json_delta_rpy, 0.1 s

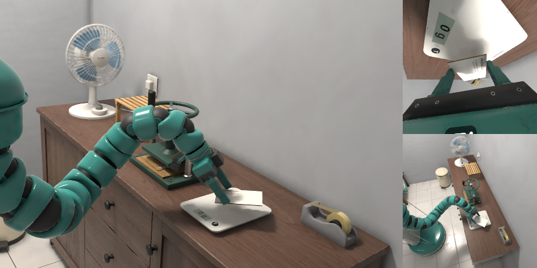R 695 -237 821, 46 -42 -78, 70 71 2, 75. Camera -41 -1012 1375, 59 73 -35, 79 -61 8

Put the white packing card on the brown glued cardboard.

{"arm": {"position": {"x": -11.5, "y": 20.0, "z": 3.4}, "rotation": {"roll": -0.3, "pitch": -0.1, "yaw": 2.8}, "grip": 0.59}}
